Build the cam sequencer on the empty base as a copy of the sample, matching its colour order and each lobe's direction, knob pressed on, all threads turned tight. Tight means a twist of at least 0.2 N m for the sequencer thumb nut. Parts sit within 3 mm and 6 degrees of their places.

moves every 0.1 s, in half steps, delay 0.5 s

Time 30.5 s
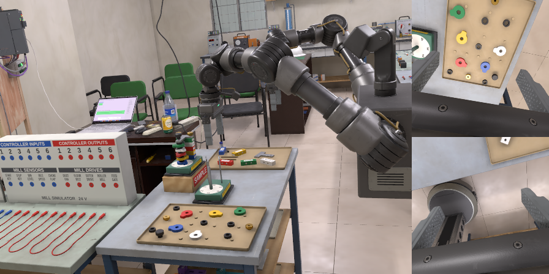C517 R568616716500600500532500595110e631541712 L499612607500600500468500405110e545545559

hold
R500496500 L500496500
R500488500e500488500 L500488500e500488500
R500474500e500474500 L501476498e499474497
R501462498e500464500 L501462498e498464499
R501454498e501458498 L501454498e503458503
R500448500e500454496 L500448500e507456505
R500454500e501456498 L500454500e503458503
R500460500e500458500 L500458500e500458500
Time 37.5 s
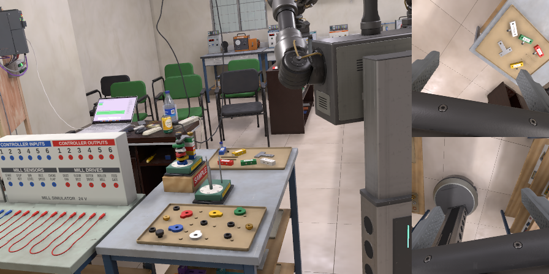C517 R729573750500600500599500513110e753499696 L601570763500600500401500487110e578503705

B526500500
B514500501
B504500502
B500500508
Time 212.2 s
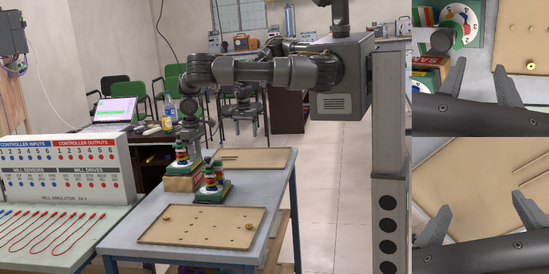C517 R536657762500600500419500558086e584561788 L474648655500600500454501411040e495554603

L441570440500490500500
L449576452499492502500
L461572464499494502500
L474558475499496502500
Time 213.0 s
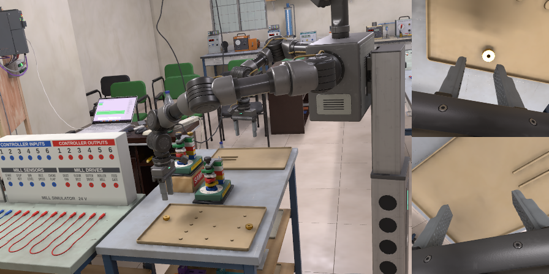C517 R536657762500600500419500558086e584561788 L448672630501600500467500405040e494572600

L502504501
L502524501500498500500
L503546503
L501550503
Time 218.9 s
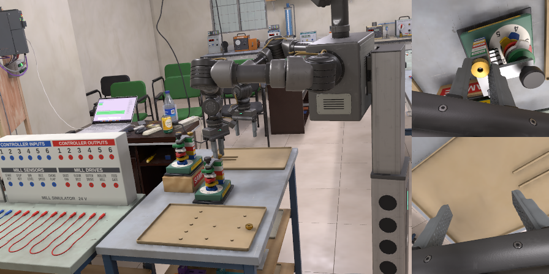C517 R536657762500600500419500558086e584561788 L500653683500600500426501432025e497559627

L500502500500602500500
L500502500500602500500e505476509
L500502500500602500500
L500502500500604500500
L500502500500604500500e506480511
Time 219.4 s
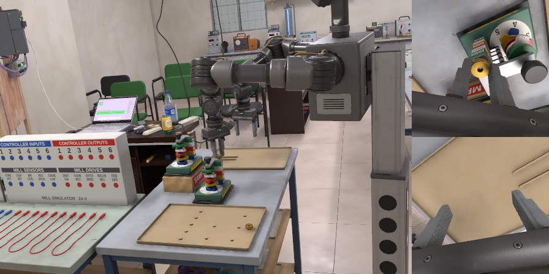C517 R536657762500600500419500558086e584561788 L500653683501600500409501459025e497557628

L500500500500604500500
L500502500500604500500
L500502500500604500500e509478515
L500502500500606500500e504488506
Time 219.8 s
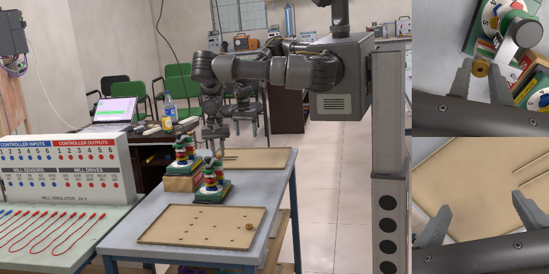C517 R536657762500600500419500558086e584561788 L500653683501600500406501534025e498553630

L500502500500604500500
L500502500500604500500e499502497
L500502500500602500500
L500502500500604500500e499502497
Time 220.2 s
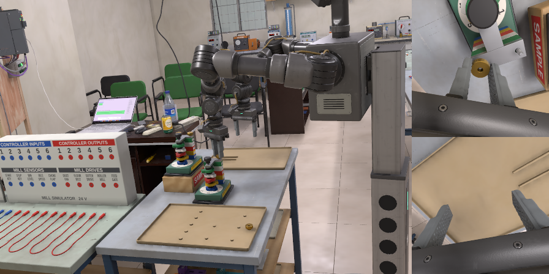C517 R536657762500600500419500558086e584561788 L500653683500600500456501590025e500548633

L500502500500604500500e497506497
L500502500500604500500
L500502500500604500500e499502497
L500502500500606500500
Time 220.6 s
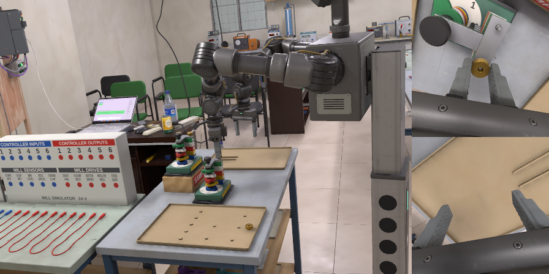C517 R536658762500600500419500558086e584561788 L500653683500600499532501595025e500547633

L500500500500602500500e498502495
L500502500500602500500
L500502500500604500500e496508494
L501502498500604500500
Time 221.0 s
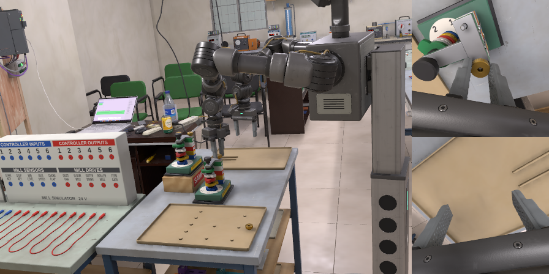C517 R536657762500600500419500558086e584561788 L500653683500600500585501553025e500547633

L501500498500604500500e499500497
L501502498500604500500
L500502500500604500500
L500502500500604500500
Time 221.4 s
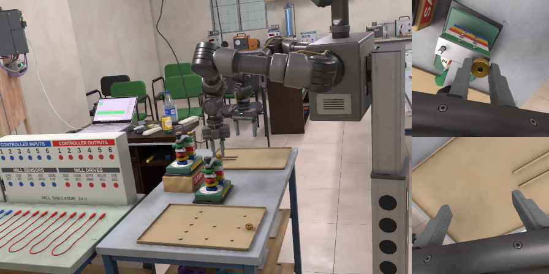C517 R536657762500600500419500558086e584561788 L500653683499600500595501469025e500548633

L500502500500596500500
L500502500500562500500
L500502500500522500500
hold
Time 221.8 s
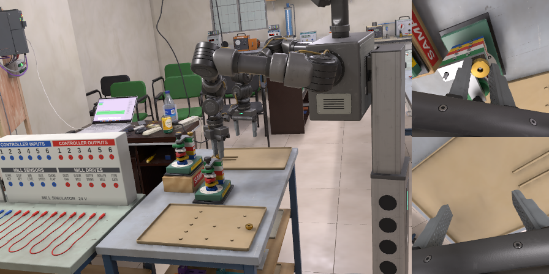C517 R536657762500600500419500558086e584561788 L500653683500600501547501411025e500546633

hold
L500500500500500500500
hold
hold
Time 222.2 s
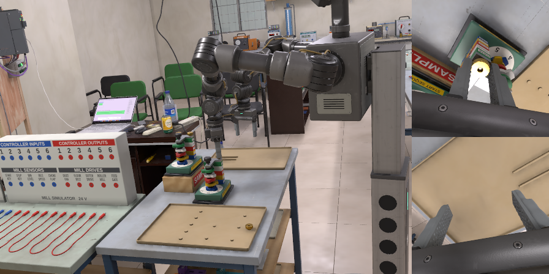C517 R536657762500600500419500558086e584561788 L500653683500600501502501400025e502544635

hold
L500500500500500500510
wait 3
L500500500500482500500
L500500500500438500500
L500500500500404500500
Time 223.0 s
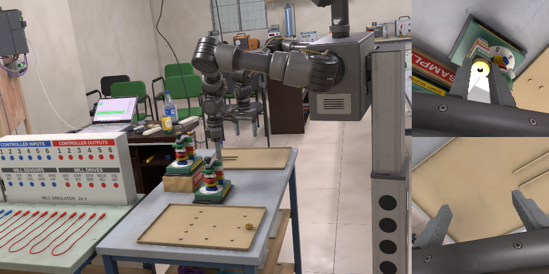C517 R536657762500600500419500558086e584561788 L500653683500600501501501400035e502544635

L499500497500390500500
L498500499500390500500
L500500500500388500500
L502500501500388500500e494522493
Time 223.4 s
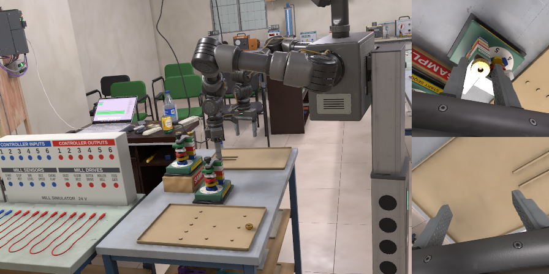C517 R536657762500600500419500558086e584561788 L500653683500600501521501402035e501545634

L500500500500388500500
L501500498500390500500
L501502498500388500500
L500500500500388500500e497520497
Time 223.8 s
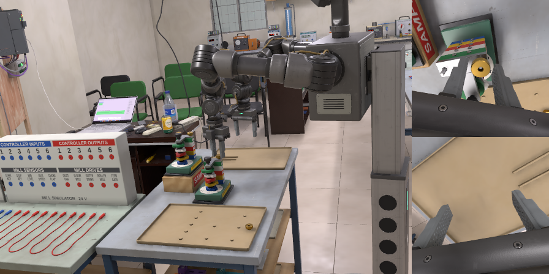C517 R536657762500600500419500558086e584561788 L500653683500600500580500440035e499549632

L500500500500390500500
L500500500500388500500
L500500500500388500500
L500500500500388500500e500498500
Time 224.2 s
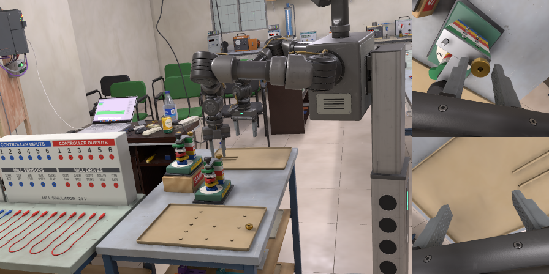C517 R536657762500600500419500558086e584561788 L500653683500600500598500519035e498554630

L502500501500388500500
L502498501500390500500e500496500
L501500498500390500500e500494500
L500500500500388500500
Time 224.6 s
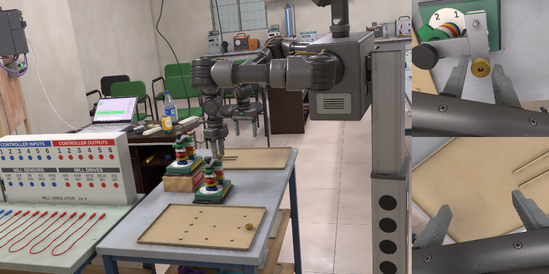C517 R536657762500600500419500558086e584561788 L500653683500600500543500590035e497560627

L500500500500390500500e500500500
L500500500500390500500
L500498500500390500500e500496500
L500500500501388498500e499494497
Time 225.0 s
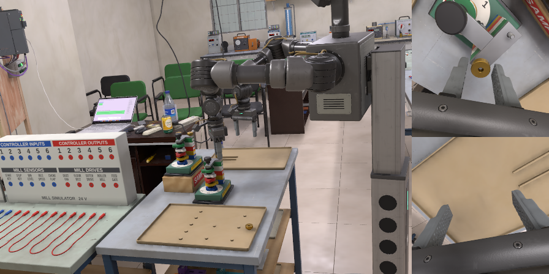C517 R536657762500600500419500558086e584561788 L500653683500600500461500592035e497559628

L502500501500390500500
L501502498500388500500e501498503
L500500500500388500500
L499498502500406500500
